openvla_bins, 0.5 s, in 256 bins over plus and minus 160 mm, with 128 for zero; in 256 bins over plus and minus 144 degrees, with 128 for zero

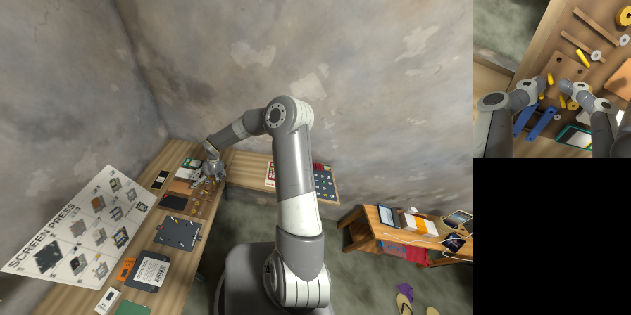R -135 134 919, -9 69 72, -96 12 -24, 17, tips 0 -21 176, 30 124 158, 0 19 178, -30 125 157. Base. Camera 832, 0 -67 -74

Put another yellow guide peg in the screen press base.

128 133 133 128 128 128 0 128 136 128 128 128 128 128 120 128 128 128 128 128 128 128
